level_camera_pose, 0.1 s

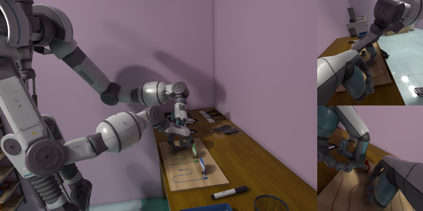R 74 525 974, 7 99 12, 100 -8 4, 2, tips 24 41 134, 28 71 136, 8 56 79. L 38 484 1081, -35 93 -11, -28 1 96, 0, tips 24 -48 133, 28 -65 135, 9 -56 81. Base. Camera 535, -2 28 96, 100 8 0
R519631494507599512600492504002t500500500i500500500m500500500 L510621520465593489472501596000t500500500i500500500m500500500 B500500500

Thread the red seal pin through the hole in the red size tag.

R519632494507599511600492505000t501504498i500498497m500499506 Lt500498500i500503499m500500501
